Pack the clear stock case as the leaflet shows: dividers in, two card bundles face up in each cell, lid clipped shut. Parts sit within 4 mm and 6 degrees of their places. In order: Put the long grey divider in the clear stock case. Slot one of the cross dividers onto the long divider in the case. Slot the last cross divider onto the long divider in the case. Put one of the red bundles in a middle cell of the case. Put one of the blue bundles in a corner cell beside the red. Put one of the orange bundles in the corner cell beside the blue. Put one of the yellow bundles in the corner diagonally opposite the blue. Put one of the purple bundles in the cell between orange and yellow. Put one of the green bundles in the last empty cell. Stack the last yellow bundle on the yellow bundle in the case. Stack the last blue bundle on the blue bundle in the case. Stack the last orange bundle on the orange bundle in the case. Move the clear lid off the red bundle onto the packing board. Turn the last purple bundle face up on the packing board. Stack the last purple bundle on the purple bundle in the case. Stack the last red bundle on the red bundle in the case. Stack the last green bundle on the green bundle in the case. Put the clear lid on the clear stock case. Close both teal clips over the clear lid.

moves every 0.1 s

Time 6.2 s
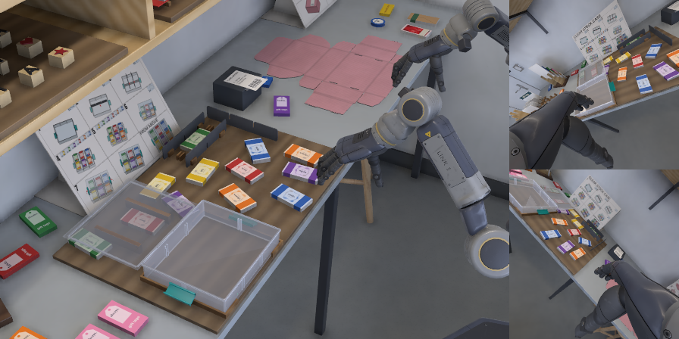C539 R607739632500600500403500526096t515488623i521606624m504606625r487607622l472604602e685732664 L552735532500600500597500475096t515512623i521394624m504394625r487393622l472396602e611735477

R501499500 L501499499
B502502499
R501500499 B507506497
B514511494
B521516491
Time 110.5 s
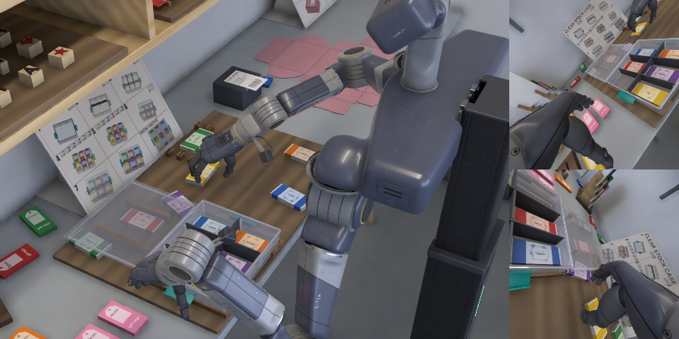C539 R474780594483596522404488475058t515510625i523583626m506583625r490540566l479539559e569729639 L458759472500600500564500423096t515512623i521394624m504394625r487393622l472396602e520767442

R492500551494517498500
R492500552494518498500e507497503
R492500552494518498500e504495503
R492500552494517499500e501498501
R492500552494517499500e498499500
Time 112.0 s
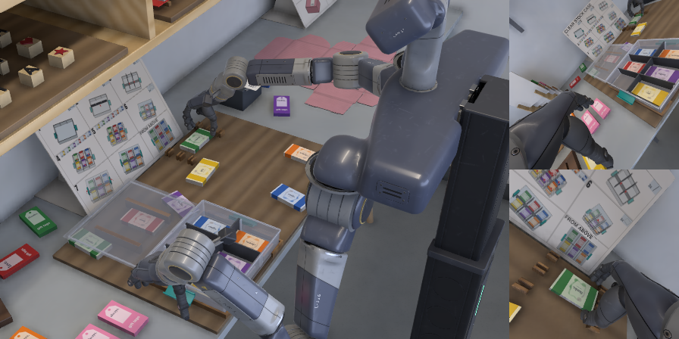C539 R463791659501600500414501550058t515510625i523583626m506583625r490540566l479539559e564730637 L458759472500600500564500423096t515512623i521394624m504394625r487393622l472396602e520767442

hold
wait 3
R500499499
hold
hold
hold
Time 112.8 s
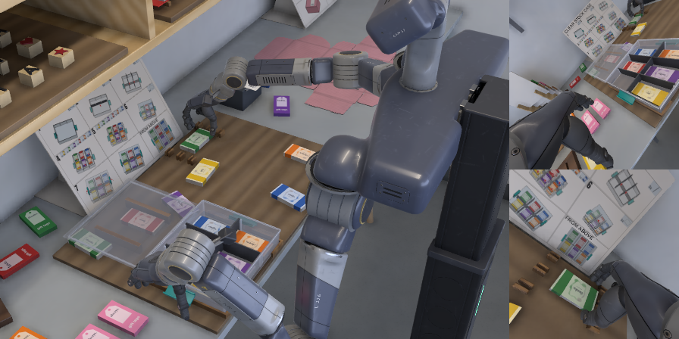C539 R463791659501600500414500550058t515510625i523583626m506583625r490540566l479539559e564730637 L458759472500600500564500423096t515512623i521394624m504394625r487393622l472396602e520767442

R502506499500501501500
R502512499e499503498
R502511499
R501506499
hold
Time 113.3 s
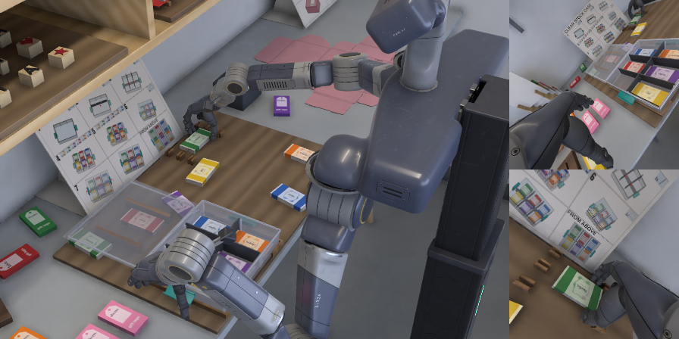C539 R463795658500600500414500551058t515510625i523583626m506583625r490540566l479539559e564732636 L458759472500600500564500423096t515512623i521394624m504394625r487393622l472396602e521767442

R501500500
hold
hold
R501500500t500504500i500496500m500496500
R501501500t500505500i500495500m500495500
Rm500495500
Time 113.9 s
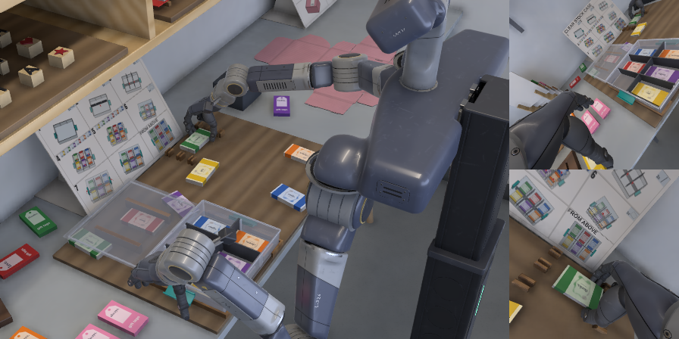C539 R463796659500600500414500551050t515514625i523579626m506579626r490540566l479539559e564732636 L458759472500600500564500423096t515512623i521394624m504394625r487393622l472396602e521767442

Rt500504500i500495500m500495500
Rt500504500i500495500m500495500
Rt500499500i500495500m500499500
Rt500504499i500499499m500499499
Rt501509499i500498499m500497499r500500498l500500498
R501498499t501514498i500497499m500495498r500500497
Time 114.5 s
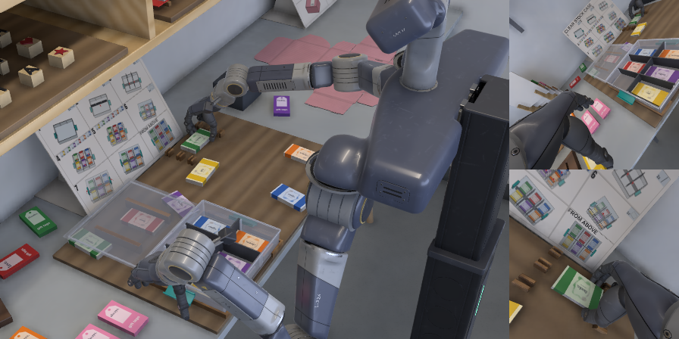C539 R463796659500600500414500551047t515515624i524577625m506577625r490540566l479539559e564732636 L458759472500600500564500423096t515512623i521394624m504394625r487393622l472396602e521767442

R500489498t501512499i499495500l501500497
R499479495500499500500t501512499i499494500m500493499r500500497
R499474481503495500500r500500497l501501497
R498474465505490501500
R498479455507486502500i500494499r500500497l500500498e505492505
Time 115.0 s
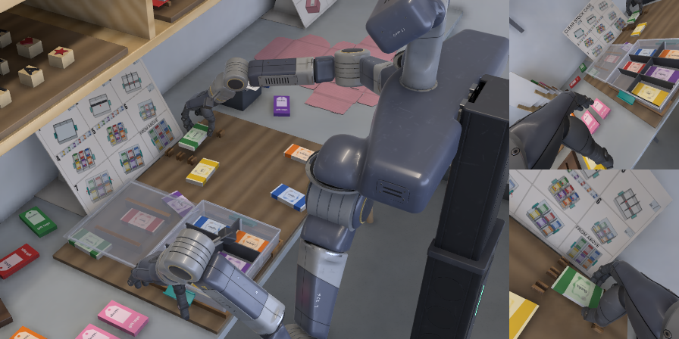C539 R462786650499600504410497544046t515516625i523577626m506576625r490540561l479540555e565729638 L458759472500600500564500423096t515512623i521394624m504394625r487393622l472396602e521767442

R498484450508484502500l500500498e502494503
R498488448508483502500r500501497l500500498e498498500
R497489448508483502500e495497499
R497490447508483502500e491496498
R498490447508484502500r499501498l500501499e489495497
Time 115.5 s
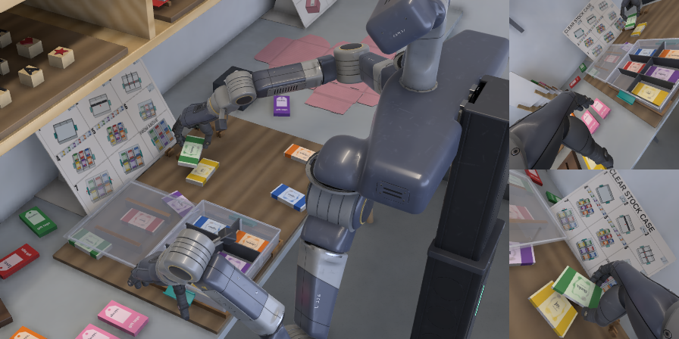C539 R460779623491598519401489513046t515516625i524576626m507576625r491541558l479540552e564726638 L458759472500600500564500423096t515512623i521394624m504394625r487393622l472396602e520767442

R498489448508484502500
R498489448508483502500
R498490448508483502500
R498490448507483502500r500502499l500501499e480493491
R498490449507484503500e478490490
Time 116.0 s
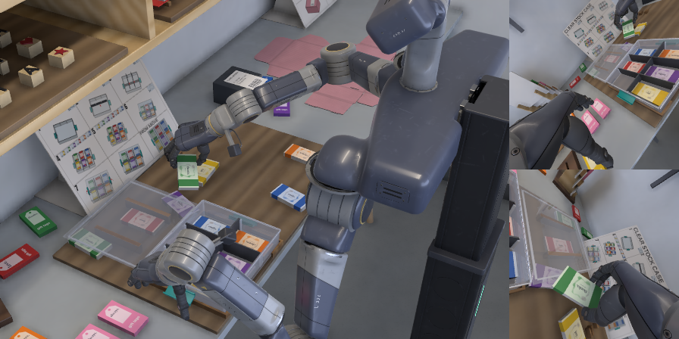C539 R458773594480593529403486479046t515516625i524576626m507576625r490542556l478541551e555724634 L458759472500600500564500423096t515512623i521394624m504394625r487393622l472396602e520767442

R499490449508484503500
R499490449508483502500
R498489449508483502500
R498489449508484503500e474490480
R499490449508484503500e473487477
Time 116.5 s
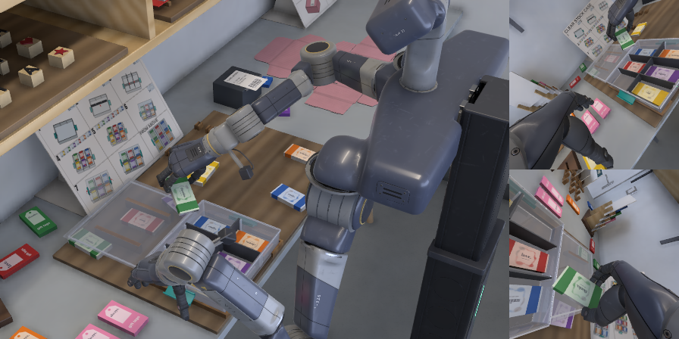C539 R455768566465587535415487448046t515516625i524576626m507576625r490543556l478542550e541719626 L458759472500600500564500423096t515512623i521394624m504394625r487393622l472396602e520767442

R499490449508483502500e475487477
R499490449508483502500e475489473
R498491450508483503500e477489472
R499493451508483503500e479489471
R499500452508484502500e480492468
